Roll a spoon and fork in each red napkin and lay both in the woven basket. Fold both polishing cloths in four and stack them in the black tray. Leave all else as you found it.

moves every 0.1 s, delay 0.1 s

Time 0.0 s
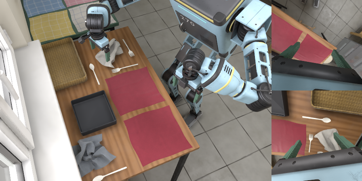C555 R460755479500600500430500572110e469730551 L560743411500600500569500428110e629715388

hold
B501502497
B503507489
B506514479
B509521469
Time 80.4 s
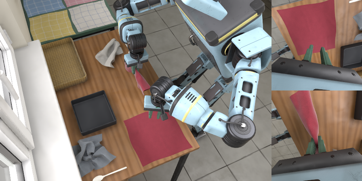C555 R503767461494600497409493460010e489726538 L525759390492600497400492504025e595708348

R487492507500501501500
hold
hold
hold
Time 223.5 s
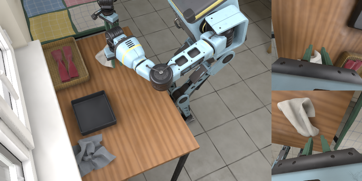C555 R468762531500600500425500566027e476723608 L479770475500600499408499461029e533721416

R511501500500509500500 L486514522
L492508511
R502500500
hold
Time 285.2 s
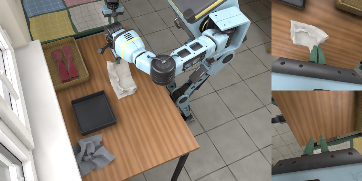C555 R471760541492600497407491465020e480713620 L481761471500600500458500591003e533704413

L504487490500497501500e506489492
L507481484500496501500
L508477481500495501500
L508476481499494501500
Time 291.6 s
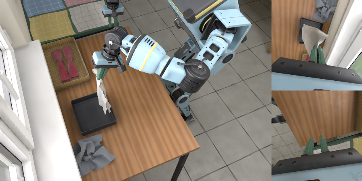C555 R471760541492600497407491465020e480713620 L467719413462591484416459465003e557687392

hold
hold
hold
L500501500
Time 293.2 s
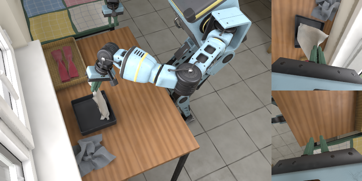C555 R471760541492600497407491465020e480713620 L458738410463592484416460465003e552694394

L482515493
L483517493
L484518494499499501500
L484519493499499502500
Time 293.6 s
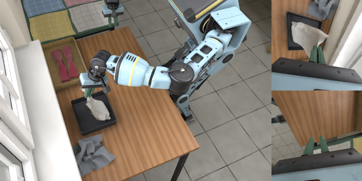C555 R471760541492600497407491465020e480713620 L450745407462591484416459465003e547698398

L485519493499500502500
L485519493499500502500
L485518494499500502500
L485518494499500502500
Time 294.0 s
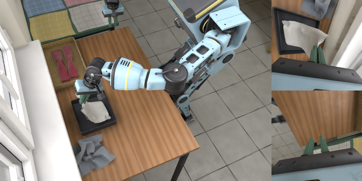C555 R471760541492600497407491465020e480713620 L444753404460590483417457465003e543703402

L488516495
L491511497500500502500
L495506498
hold
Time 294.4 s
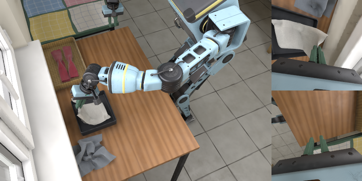C555 R471760541492600497407491465020e480713620 L439759402458589483418455465003e539706405

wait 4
L500499500
hold
hold
hold
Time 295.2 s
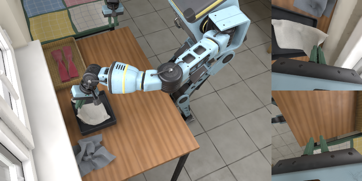C555 R471760541492600497407491465020e480713620 L439759402458589483418454466003e539707405

L502503501
L506508503
L510513504
L513515505e508503490
L514516506500500499500
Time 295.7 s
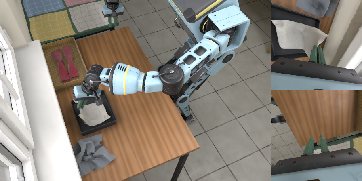C555 R471760541492600497407491465020e480713620 L441762403458589482418454466003e541708404

L515514506
L516514506501500499500
L516515506501500498500
L516514507
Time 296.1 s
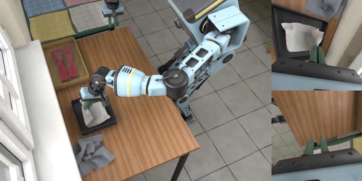C555 R471760541492600497407491465020e480713620 L447768406458589483418455466003e546710399

L515513506
L516514506501500499500
L516514507501499498500
L515513507
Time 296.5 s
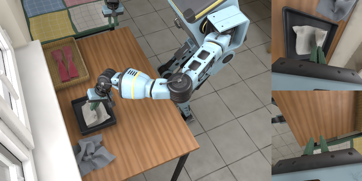C555 R471760541492600497407491465020e480713620 L454774409460590484417457465003e550712396

L515513506501500498500
L513511505
L510507504
L505504502500500499500
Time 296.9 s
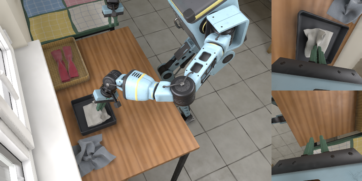C555 R471760541492600497407491465020e480713620 L460779411462591484416459465003e553715394

hold
hold
hold
L496496498
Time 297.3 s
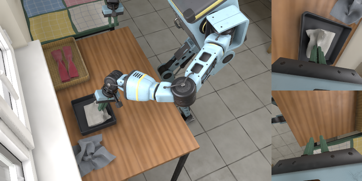C555 R471760541492600497407491465020e480713620 L461781412463592484416460465003e553715394

L491491496500500501500e495493502
L486486495
L484482494499500501500
L482480493499500501500
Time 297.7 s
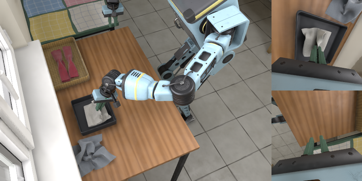C555 R471760541492600497407491465020e480713620 L458777410462591484416459465003e551713395

L482480492
L482481492500500501500
L482481493500500502500
L482480493
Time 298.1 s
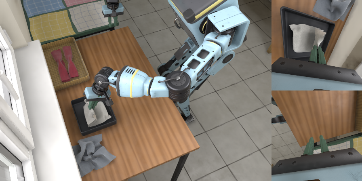C555 R471760541492600497407491465020e480713620 L451769407461591484416458465003e547710398

L483479493499499501500
L484479493
L485478494499500501500
L487477495500500502500
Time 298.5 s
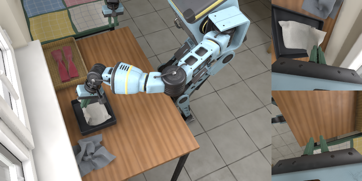C555 R471760541492600497407491465020e480713620 L443760404460590483417457465003e542707402

L488477495500500502500
L491481495e493488507
L494486497499500501500
L496491499
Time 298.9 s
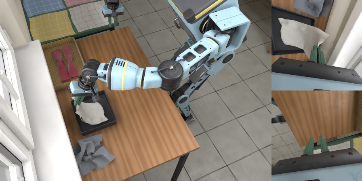C555 R471760541492600497407491465020e480713620 L438751402459589483418455465003e539702406

hold
L500500500
hold
hold
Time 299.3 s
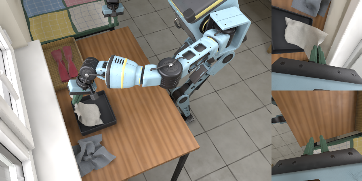C555 R471760541492600497407491465020e480713620 L437749402458589482418454466003e538701406

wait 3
L501505500
L502510500500500501500
L504515500
L505518501499500502500
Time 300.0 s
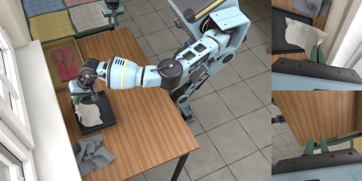C555 R471760541492600497407491465020e480713620 L438751402457589482418454466003e539702406

L506519502499500503500
L508519502499500503500
L509518503499500503500
L510518504499500503500
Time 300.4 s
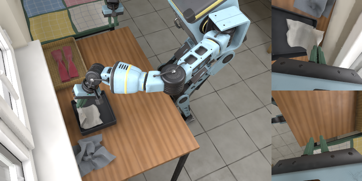C555 R471760541492600497407491465020e480713620 L440759402454587481420450467003e542706402

L510517505499500504500
L511517505499500504500
L512516505498500504500
L511515504498500505500e512505491
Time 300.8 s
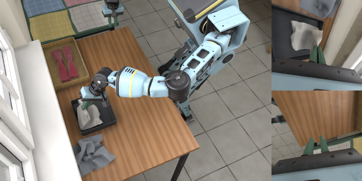C555 R471760541492600497407491465020e480713620 L445766404450584479423446468003e548711398

L512516504498499506500
L512515505497499506500
L512515505497500506500
L512514504497500506500
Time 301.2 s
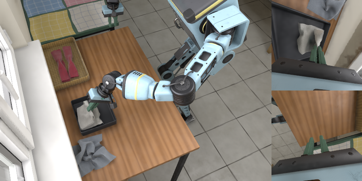C555 R471760541492600497407491465020e480713620 L450773406443579476428438469003e553714394

L512514505497500507500
L512514505497500507500
L510511504498500506500
L507508502498500504500
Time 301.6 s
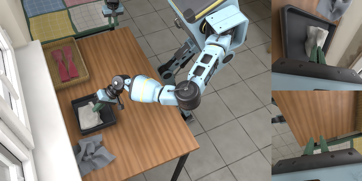C555 R471760541492600497407491465020e480713620 L455779409435571473434430472003e558719392

L504504502499500502500
hold
L500500500
hold
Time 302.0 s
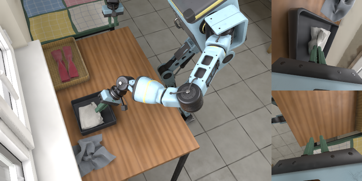C555 R471760541492600497407491465020e480713620 L457781409433568472437427473003e561721391

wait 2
L501503500499500501500
L501505499499500502500
L501505499
L500501499500500501500
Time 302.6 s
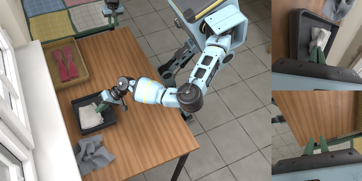C555 R471760541492600497407491465020e480713620 L457782409432567471438426474003e561722391

hold
hold
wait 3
L500500500500500500514
L500500500500500500510
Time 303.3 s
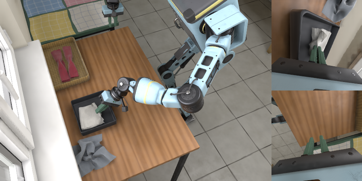C555 R471760541492600497407491465020e480713620 L457782409431567471438426474003e561722391

hold
hold
hold
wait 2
L502500501
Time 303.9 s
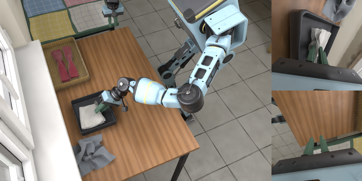C555 R471760541492600497407491465020e480713620 L457782409431567471438426474013e561722391

L504499502
L506498502
L508496503500500500504
L511493505501500498500
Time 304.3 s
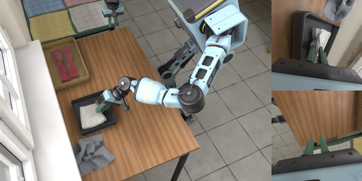C555 R471760541492600497407491465020e480713620 L459782410431567471438426474014e562722391

L512489506502500495504
L512484505503500492500
L513480505504500489500e499477496
L513478505506500487500
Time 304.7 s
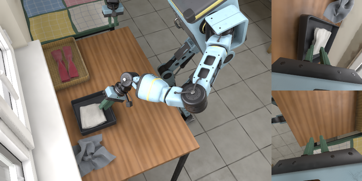C555 R471760541492600497407491465020e480713620 L464776412437573474432432472021e564719389

L511478504506500486503
L509483503505500488500
L506486502504500491500
L503493501
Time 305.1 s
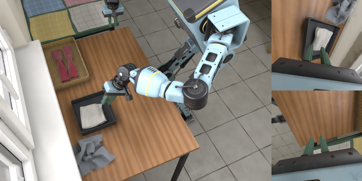C555 R471760541492600497407491465020e480713620 L469768414452585480422448467024e563710388

hold
L500500500
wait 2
B500503500
B500507500
B500512500
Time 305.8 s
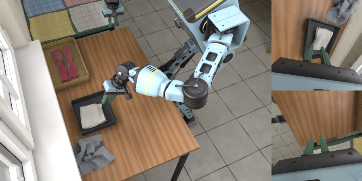C555 R471760540492600497407491465020e480713620 L469766414454586481420450466024e563709388

B500516500
B500521500
B500525501
B500528501
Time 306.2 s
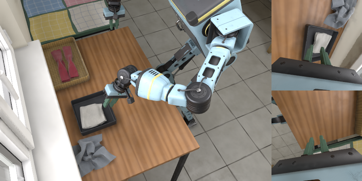C555 R473760534492600497407491465020e483713614 L472766408454586480420450466024e565709382

B500531500
B500533500
B500535501
B500537501
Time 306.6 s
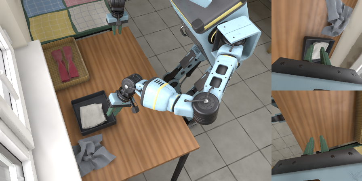C555 R479760522492600497407491465020e488713602 L477767395454586480420450466024e571709369

B500538500
B500538500
B500537501
B500537501
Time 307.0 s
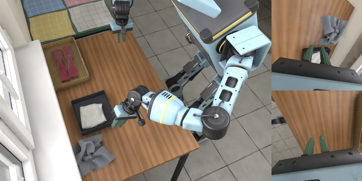C555 R485760507492600497407491465020e494713587 L484767380454586480421450466024e577709355

B500535500
B500532500
B500529500
B500526501
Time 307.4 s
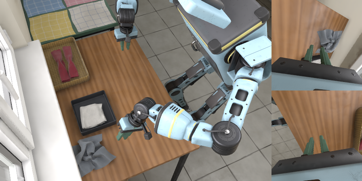C555 R491760493492600497407491464020e500713572 L490767366454586480421450466024e583709341

B500523500
B500519500
B500515500
B499510501
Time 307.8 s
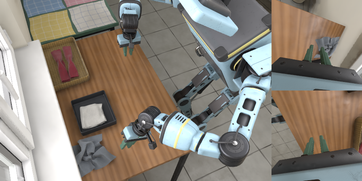C555 R495760483492600497407491464020e503713563 L494767356454586480421450466024e587709331

hold
hold
hold
hold
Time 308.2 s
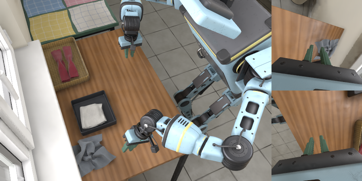C555 R496760481492600497407491464020e505713561 L495767354454586480421450466024e589709329

hold
hold
hold
L499500500
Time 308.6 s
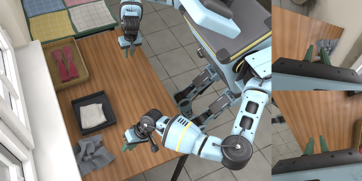C555 R496760481492600497407491464020e504713561 L495767354454586480421450466024e589709329

L496501500502497498500
L492503500504494495500
L487506499507492492500
L484508498509490491503
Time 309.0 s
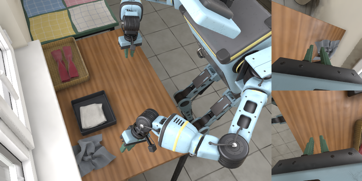C555 R496760481492600497407491464020e505713561 L493768354459589481421455459024e586709330

L483510499509488490500
L484511500509488490500
L485512500508488490500
L486514500508488490500
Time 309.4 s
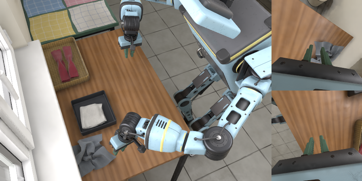C555 R496760481492600497407491464020e504713561 L486772354476596489424474441027e575710338

L487516500507488489500
L488516500505488489500
L490515501504490491500
L493512501503492494500
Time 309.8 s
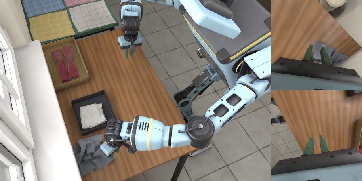C555 R496760481492600497407491464020e504713561 L481779354493600496433492426027e563714350

L497507499501496497500
hold
hold
hold
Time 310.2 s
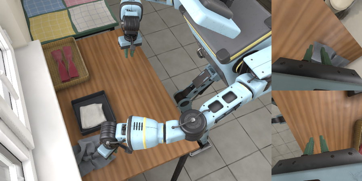C555 R496760481492600497407491464020e504713561 L480782354498600498437497423027e557715357

L501510501
L501520501
L501521501
L500513500
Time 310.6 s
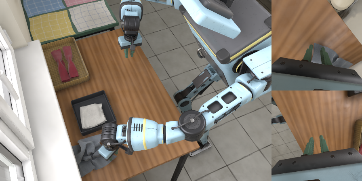C555 R496760481492600497407491464020e505713561 L480787354498600497437497423027e557717358

L500507500
L500504500
hold
hold
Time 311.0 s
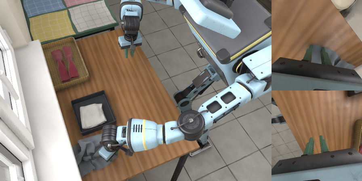C555 R496760481492600497407491464020e505713561 L480789354498600497437496423027e557719359

L500499501500498499500
L501496501500497499500
L502496503
L504498504501498500500
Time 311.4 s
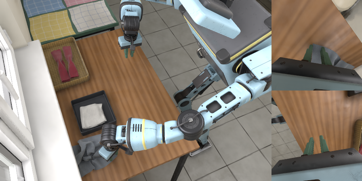C555 R496760481492600497407491464020e505713561 L480788355499600497439497421027e557719359

L503501504
L501503501
L500504501
L500504500
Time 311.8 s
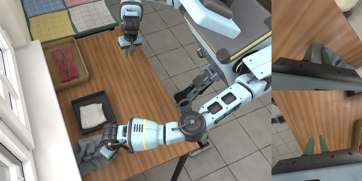C555 R496760481492600497407491464020e505713561 L481789356499600498440498420027e558719358

L500503500
hold
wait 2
L500502500501500499497
hold
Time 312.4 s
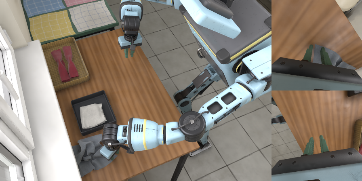C555 R496760481492600497407491464020e505713561 L481789356498600498440497420027e558720358

hold
hold
L500502500500500500496
hold
